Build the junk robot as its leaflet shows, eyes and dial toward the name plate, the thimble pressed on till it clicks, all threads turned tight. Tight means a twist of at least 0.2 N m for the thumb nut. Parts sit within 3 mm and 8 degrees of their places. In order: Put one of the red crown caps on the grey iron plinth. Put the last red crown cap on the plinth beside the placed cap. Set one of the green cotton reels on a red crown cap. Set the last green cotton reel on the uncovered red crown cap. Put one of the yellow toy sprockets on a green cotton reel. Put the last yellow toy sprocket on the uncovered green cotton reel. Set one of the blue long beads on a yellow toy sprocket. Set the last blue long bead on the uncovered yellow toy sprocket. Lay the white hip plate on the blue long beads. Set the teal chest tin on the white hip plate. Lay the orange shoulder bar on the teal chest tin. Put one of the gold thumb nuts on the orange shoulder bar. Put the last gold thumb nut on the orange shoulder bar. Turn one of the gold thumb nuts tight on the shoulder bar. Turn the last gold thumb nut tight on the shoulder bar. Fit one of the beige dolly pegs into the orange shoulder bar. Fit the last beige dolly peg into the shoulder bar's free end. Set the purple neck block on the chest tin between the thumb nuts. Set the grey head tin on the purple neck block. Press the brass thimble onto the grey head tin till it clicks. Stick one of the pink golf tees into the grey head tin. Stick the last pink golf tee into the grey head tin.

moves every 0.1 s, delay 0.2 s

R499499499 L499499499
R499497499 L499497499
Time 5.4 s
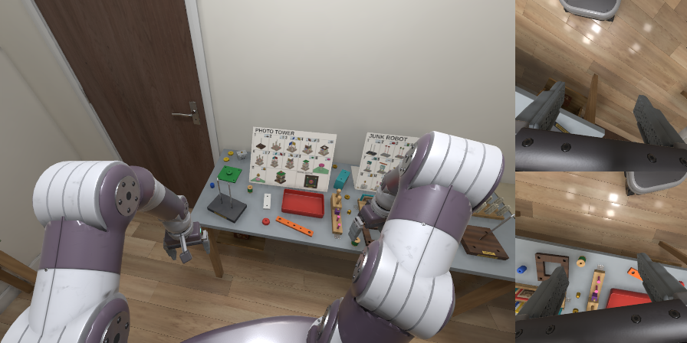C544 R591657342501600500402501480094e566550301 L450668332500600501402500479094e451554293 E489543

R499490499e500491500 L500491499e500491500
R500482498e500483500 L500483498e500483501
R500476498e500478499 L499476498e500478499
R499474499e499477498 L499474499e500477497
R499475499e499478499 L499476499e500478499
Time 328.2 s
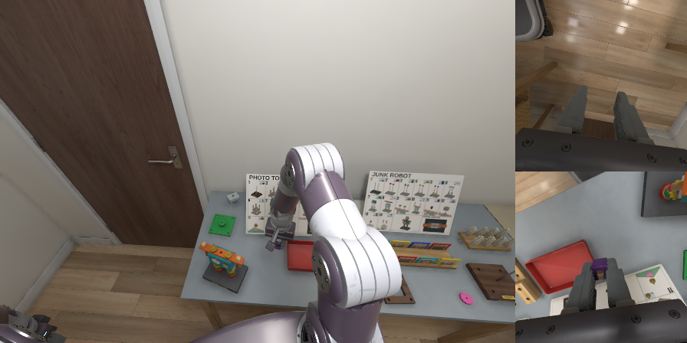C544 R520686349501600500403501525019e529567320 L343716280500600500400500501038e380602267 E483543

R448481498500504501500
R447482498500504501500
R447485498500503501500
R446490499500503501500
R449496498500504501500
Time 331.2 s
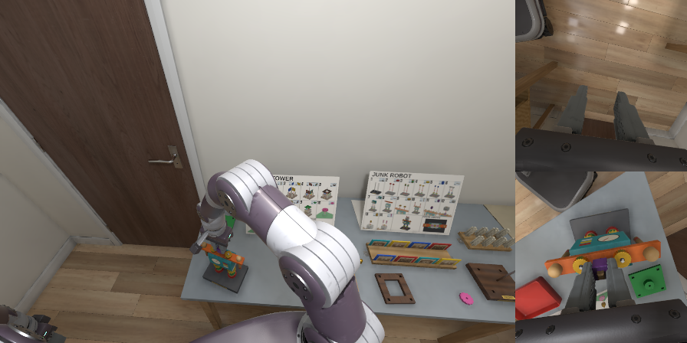C544 R470685344500600500407500537019e499573313 L343716280500600500400500501038e380602267 E483543

R502504500500501500500
R501504500
R501503500
R502502499
hold
hold
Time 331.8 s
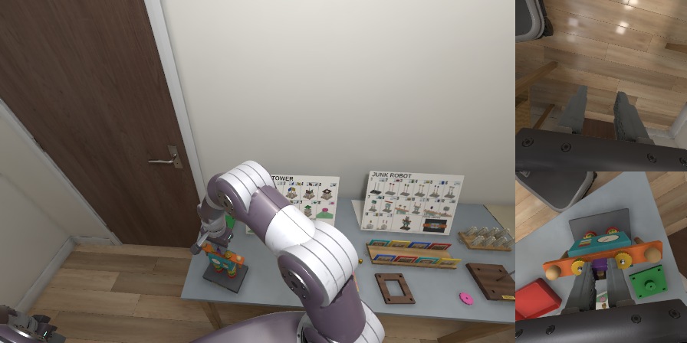C544 R470686344500600500407500538019e499574314 L343716280500600500400500501038e380602267 E483543

R502502499
R502504499
R502503499
hold
hold
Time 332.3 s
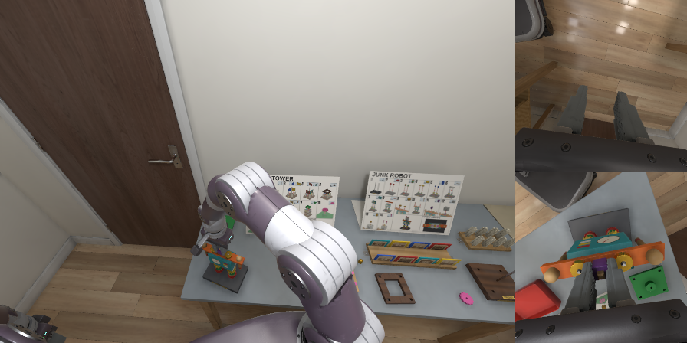C544 R470688344500600500407500538019e499575314 L343716280500600500400500501038e380602267 E483543

R502500499500500500510
hold
hold
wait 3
R501493499 L498499489500497500500
R501485499 L495499477500494500500
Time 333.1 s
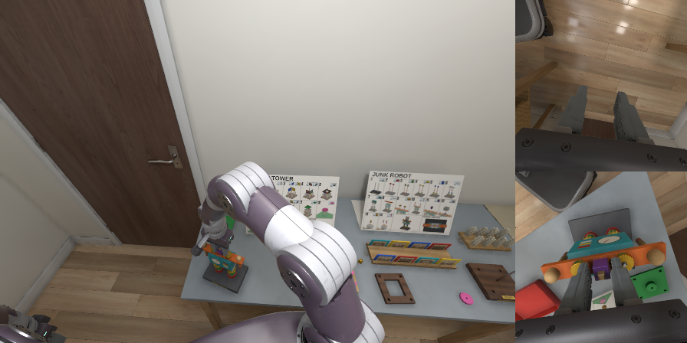C544 R470688344500600500407500538029e498575314 L343716280500600500400500501038e380602267 E483543

R501474499 L492498463500490500500
R503468501500499500500 L490498455500488500500
R512477511500497500500 L491499459500490500500
R522493521500496500500 L493499471500493501500
R525515525499496500500 L497499486499496501500
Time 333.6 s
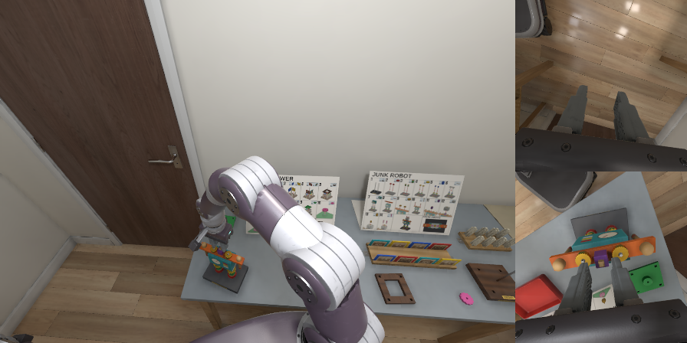C544 R470678344500600500407500537029e501568311 L339716266501600500401501488038e377601257 E483543

R523533523500496500500 L500498496
R517544515500497500500
R510547508501498500500
R505539502
R503528500501499500500
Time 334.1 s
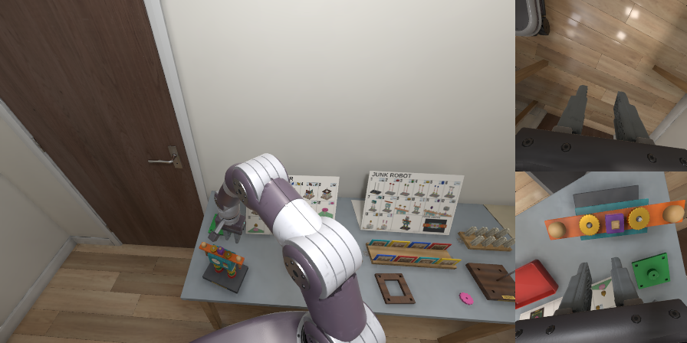C544 R480688355500600499405500531029e505576321 L337716258500600500402500481038e376602252 E483543

R502515499
hold
hold
hold
B501500497
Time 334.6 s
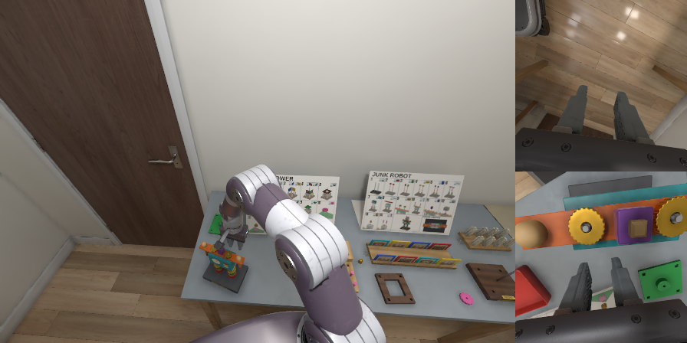C544 R482701356500600500404500529029e503586325 L337716258500600500402500481038e376602252 E483543

B504498487
R501500500 B509496472
L502499501500500500500 B514495458
B517493446
B520492437
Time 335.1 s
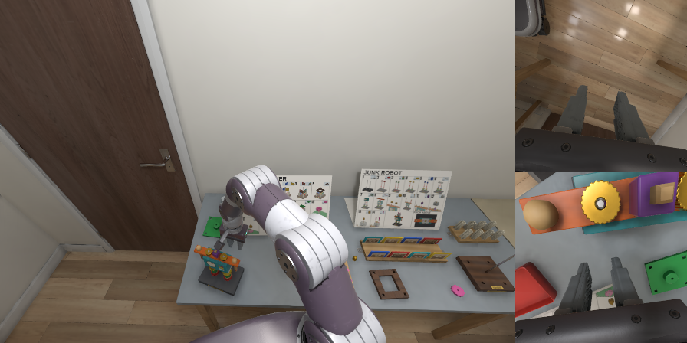C544 R482701357500600500404500529029e502586326 L337716259500600500402500481038e377602251 E483543

B522491431
B522490428
B522490428
B521491432
B520492438
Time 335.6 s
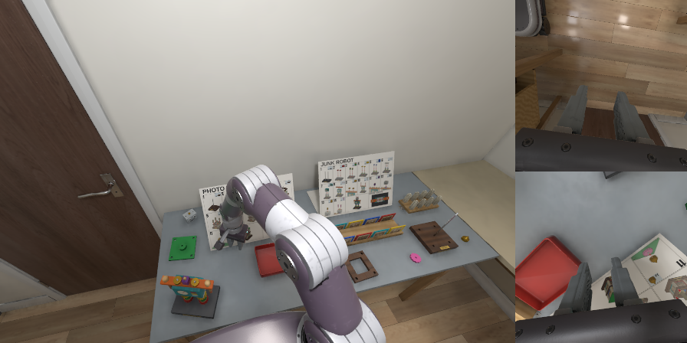C544 R482702356500600500404500529029e501586324 L337717258500600500402500481038e377602247 E483543

B517493447
B513495459
B508496473
B504498486
B503500491
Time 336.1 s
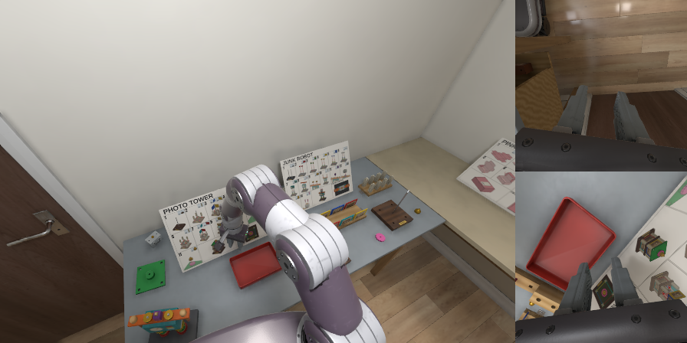C544 R482702356500600500404500529029e502586323 L337716257500600499402500481038e376602249 E483543

B506501483
B511502469
B516503455
B520503443
B523502435
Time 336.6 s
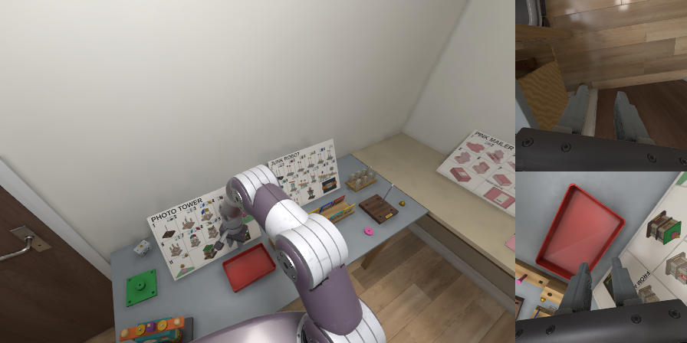C544 R482701357500600500404500529029e502586326 L337716259500600500402500481038e376602251 E483543

B525502430
B526503428
B525503429
B523503434
B520502442
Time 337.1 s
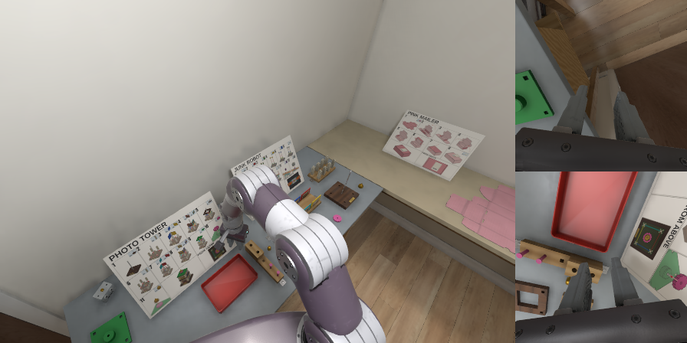C544 R482702356500600500404500529029e502586324 L337716258500600500402500481038e377602247 E483543

B517502452
B512502465
B507501480
hold
hold
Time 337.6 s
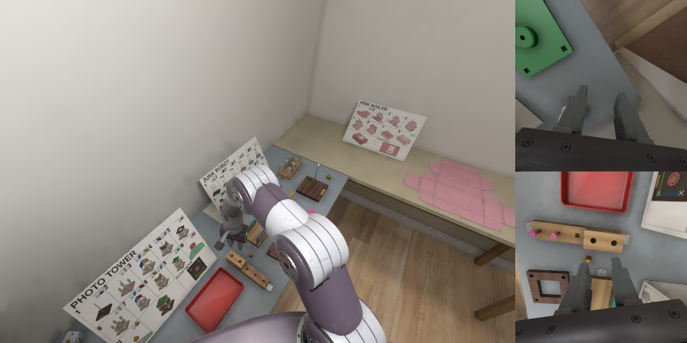C544 R482702356500600500404500529029e503586324 L337716257500600499402500481038e377602250 E483543

hold
hold
hold
hold
hold
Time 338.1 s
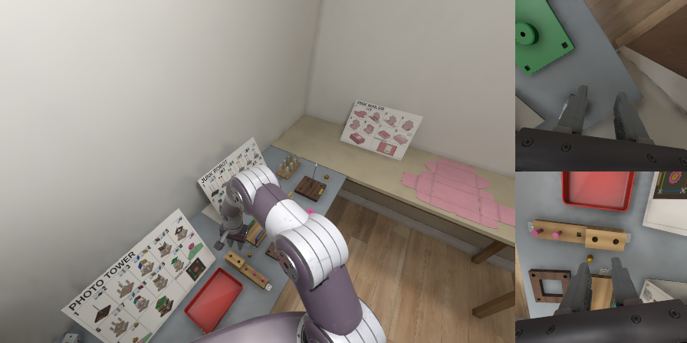C544 R482701357500600500404500529029e503586326 L337716258500600500402500481038e376602252 E483543

hold
R505506503500499500500 L505501509500503500524
R509514509500498500500 L510503521500507500500
R513522515500497501500 L515505535500511500500
R517528519500497501500 L517506543500513501500
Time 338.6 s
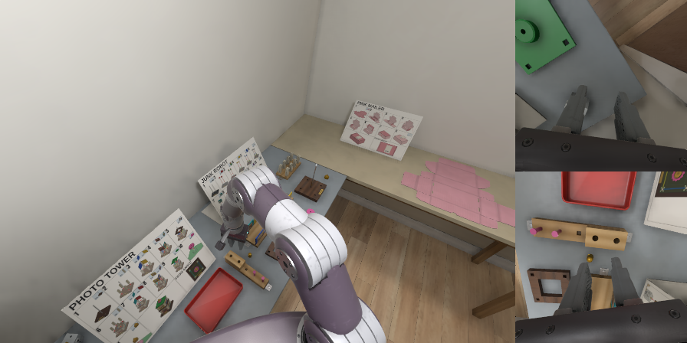C544 R483704358500600500404500528029e503587327 L338717261500600500401500484055e377602254 E483543

R518530520501497500500 L516506537501511500500
R518529519501496500500 L512504526501508500500
R515523514 L506502513501505500500
R511516509501498500500
R506508505
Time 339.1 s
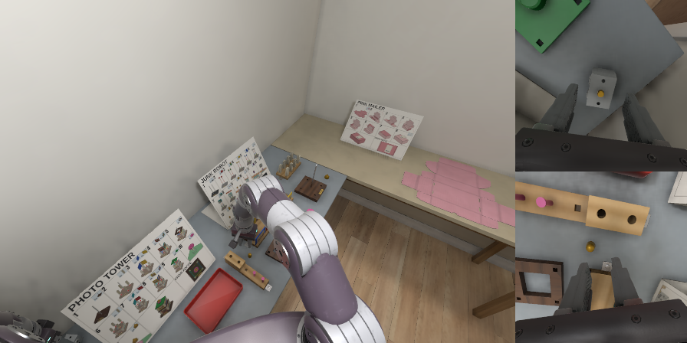C544 R491719367500600499403500522029e507601333 L345720278500600500400500503062e380604265 E483543

hold
hold
hold
L501505500
L501512501
L500517502
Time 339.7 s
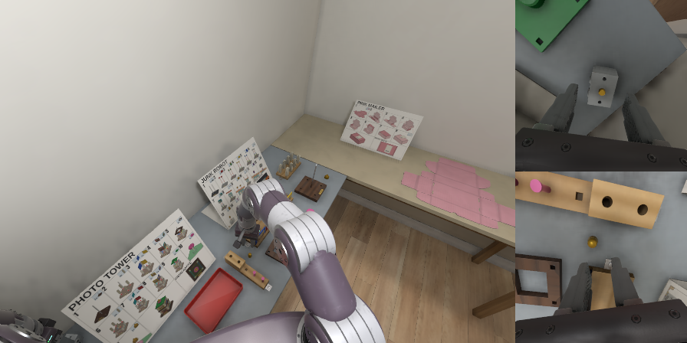C544 R493722370500600500402500521029e509606336 L345721279500600500400500504062e380604266 E483543

L500520502
L500519502
L501516501
L501511500
L501507499
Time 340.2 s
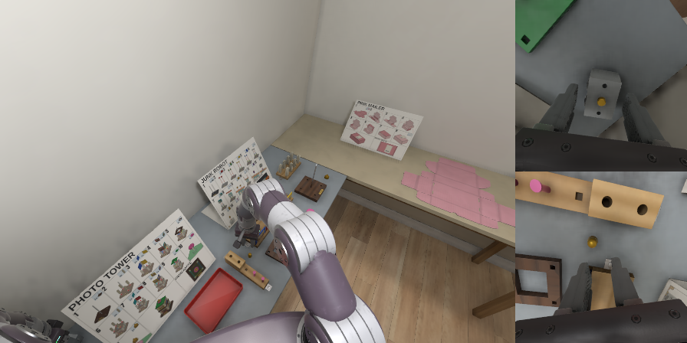C544 R493722370500600500402500521029e509606336 L344730280500600500400500504062e379614267 E483543

hold
L502500499
hold
hold
hold
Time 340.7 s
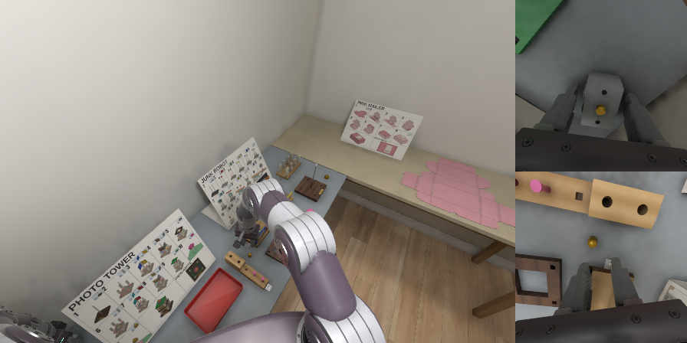C544 R493722370500600500402500521029e509606336 L344734280500600500400500504062e379618267 E483543

hold
L501499500500500500473
hold
hold
hold
hold
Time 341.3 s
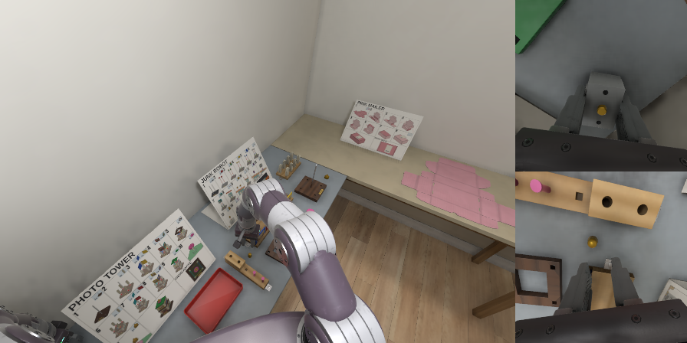C544 R493722370500600500402500521029e509606336 L344734280500600500400500504041e379618267 E483543

L501498499500500500492
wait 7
R510508496500501500506 L502491499
R518515494500503500500 L502482499
R514511495 L503468498
L505456497
L506449496
L506447496
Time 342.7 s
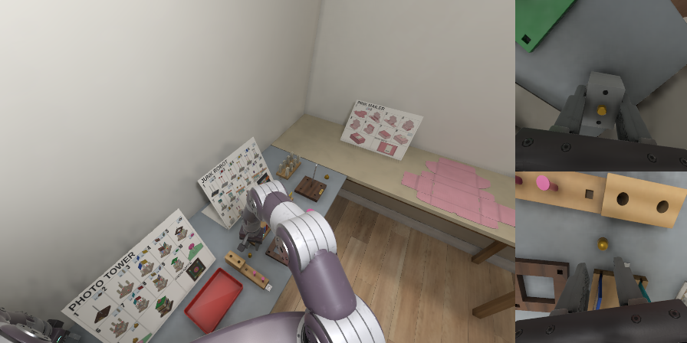C544 R497726368500600500403500524035e511609336 L345727280500600500400500504041e380610267 E483543

L507447495
L510448495
L519453492
L527463489
L535490488
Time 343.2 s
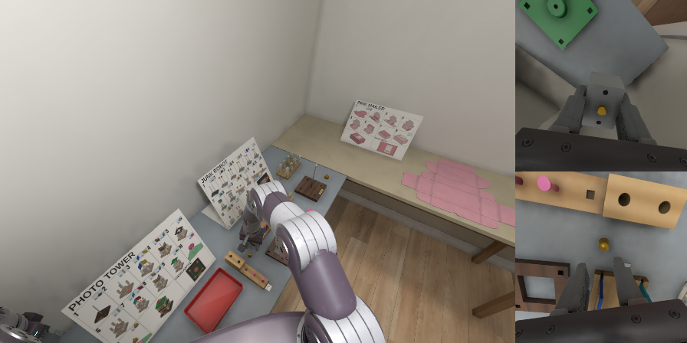C544 R497726368500600500403500524035e511609337 L348699278500600500400499504041e385584264 E483543

L539516488
L535533489
L528538491
L518534494
L509526496
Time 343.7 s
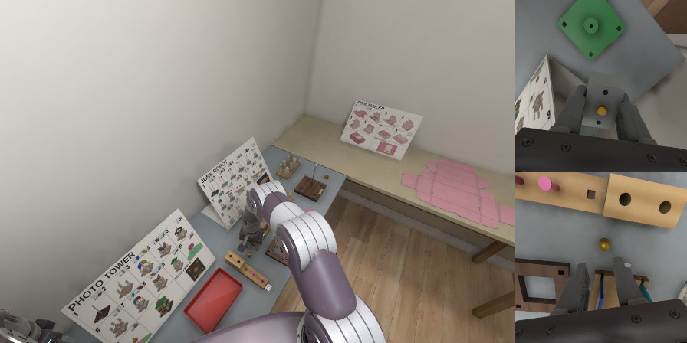C544 R497726368500600500403500524035e511609337 L365699272500600500400500504041e390578263 E483543

L504513498
L503503499
hold
hold
R499504497
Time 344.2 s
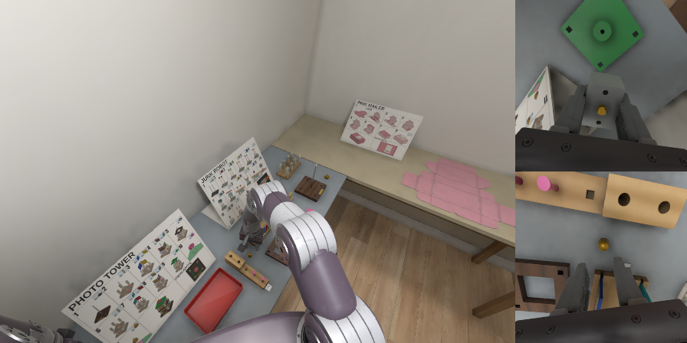C544 R497726368500600500403500524035e511609337 L370711271500600500400500504041e388587264 E483543

R497508493
R496512491
R495514491
R496514493
R498513495
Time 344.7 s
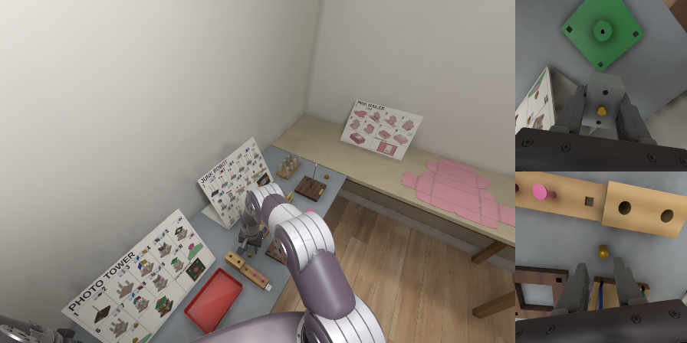C544 R496730366500600500403500524035e510612336 L370711271500600500400500504041e388587264 E483543

R500510497
R500506498
hold
R501500499
hold
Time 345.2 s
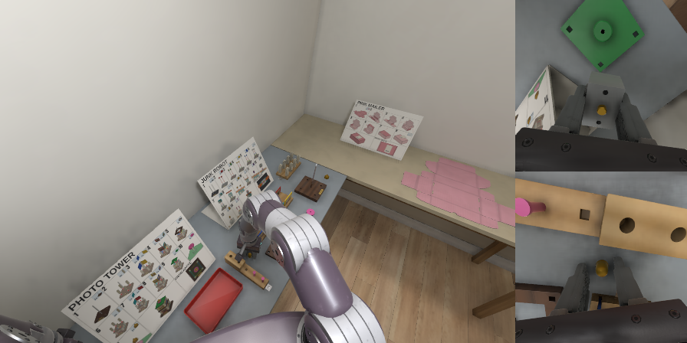C544 R494736364500600500403500524035e508617335 L370711271500600500400500504041e388587264 E483543

hold
R501499500500500500465
hold
hold
hold
hold
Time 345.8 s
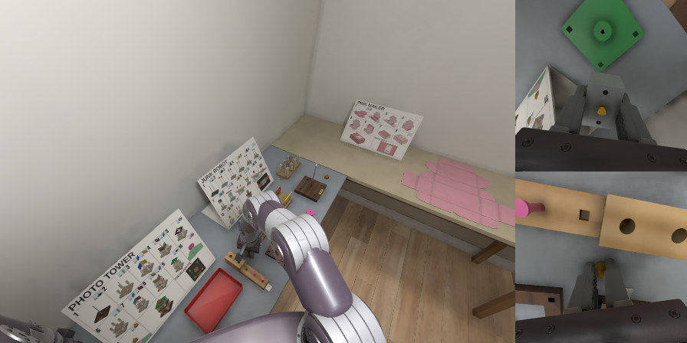C544 R494737364500600500403500524015e508617335 L370711271500600500400500504041e388587264 E483543

hold
R501493499 L506492497
R502484497 L513483495
R505470492 L521474492
R507459488 L525469490
R509454484499499500500 L522472491
R509453483 L517479493
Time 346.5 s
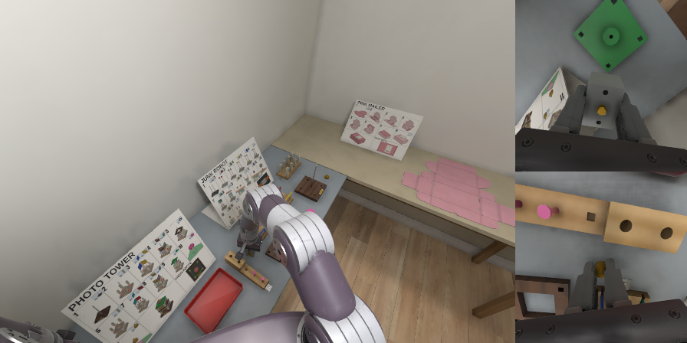C544 R496728361500600501403500524015e509610334 L377703268500600500400500504041e392580263 E483543

R509452483 L509489497
R509453484499500500500 L503496499
R507463486
R505473490
R504485495
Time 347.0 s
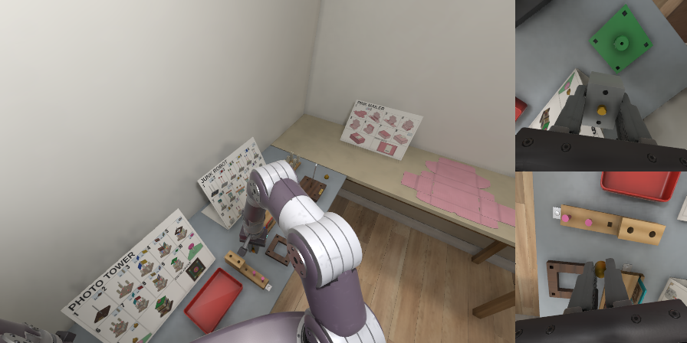C544 R500703353499600501403499523015e512584328 L382696267500600500400500504041e397571261 E483543

hold
hold
hold
R501499499 B499500501
B493499507
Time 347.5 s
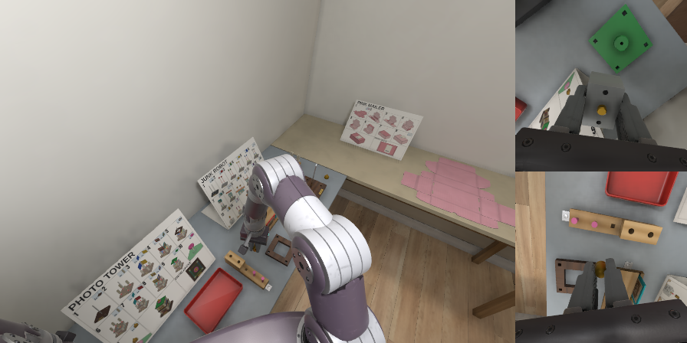C544 R501698351500600500403500523015e514578325 L382696267500600500400500504041e397571261 E483543

B481497518
B466494530
B454492541
B446490549
B442489554
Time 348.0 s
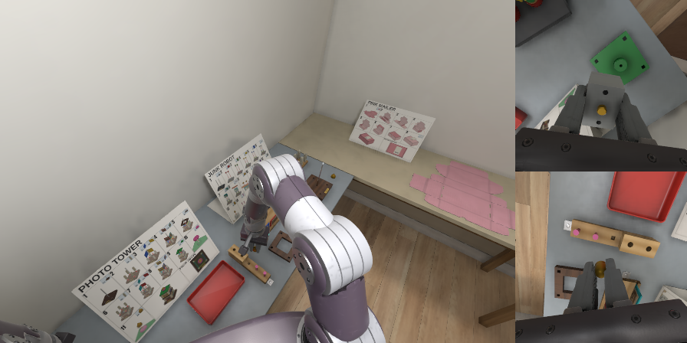C544 R501698349500600499403500523015e515577323 L383696265501600500400501504041e397571261 E483543

L501499501500500501500 B441488555
B443489553
B449490547
B459492539
B470495528
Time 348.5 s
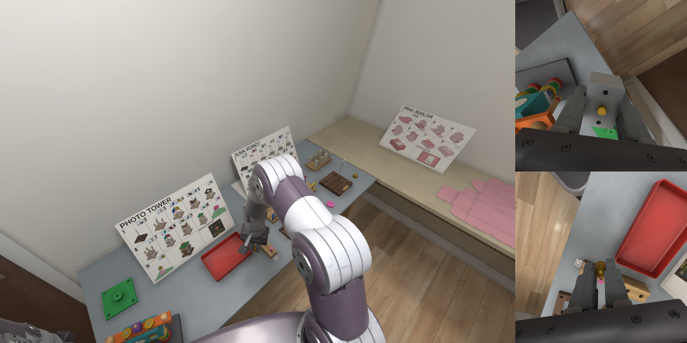C544 R501697352500600500403500523015e514578328 L382696267499600500400499504041e396571266 E483543

L500500503 B484498515
B495501508
B500506516
B499513533
B497519549
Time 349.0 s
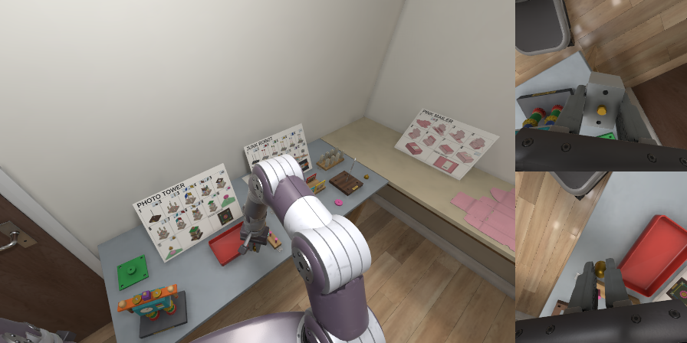C544 R500698352500600500403500523015e513578326 L381696267499600500400499504041e396571263 E483543

B495523559
B494525564
B494525564
B495522557
B497518546
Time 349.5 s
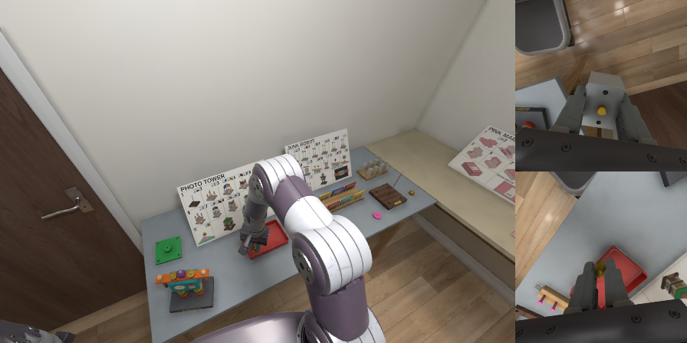C544 R501697351500600500403500523015e518578325 L382696267500600500400500503041e399571264 E483543

B498512530
B499505513
hold
hold
hold
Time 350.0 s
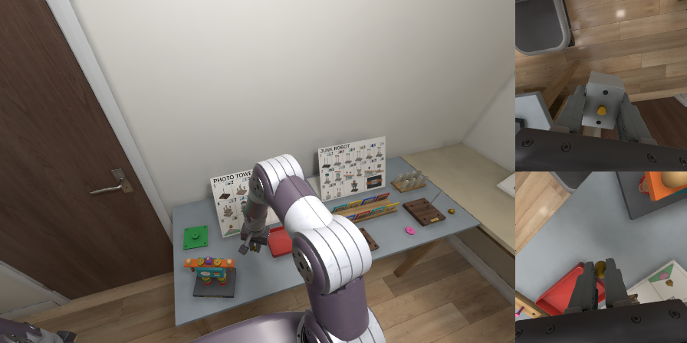C544 R501698352500600500403500523015e515578325 L383696267500600500400500504041e398571262 E483543

hold
hold
hold
hold
hold
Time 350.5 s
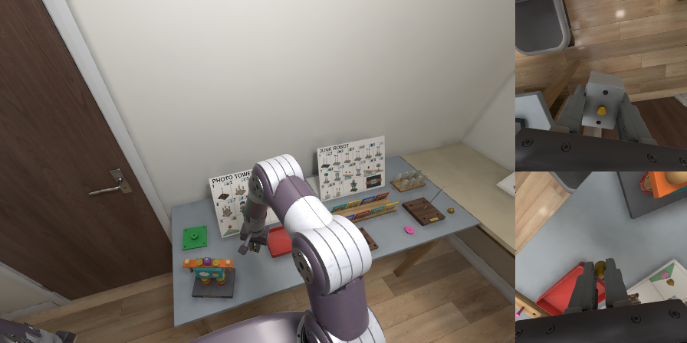C544 R501698351500600500403500523015e514578325 L382696267500600500400500504041e397571261 E483543

L510495507500504500500
L518492516500509500500
L528488525500515500500
L536485532500519500500
L539484536500521499500
